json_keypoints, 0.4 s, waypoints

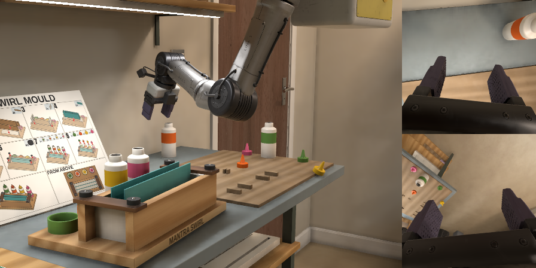R 250 -500 536, 0 0 -100, -49 -87 0, 94. L 535 188 177, 42 -8 -91, -18 -98 0, 66. Base. Camera -618 1446 388, 60 -78 -16, -79 -61 0
{"right": {"points": [249.9, -500.2, 656.1, 277.8, -450.7, 535.9, 221.9, -550.1, 536.2]}, "left": {"points": [485.2, 197.1, 285.7, 527.6, 145.1, 177.2, 542.7, 230.3, 176.8]}, "base": [0.0, 0.0, 0.000]}

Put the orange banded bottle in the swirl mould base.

{"left": {"points": [487.5, 162.2, 299.1, 529.1, 106.3, 190.6, 545.7, 199.3, 190.1]}, "base": [-0.1, 0.4, 0.000]}
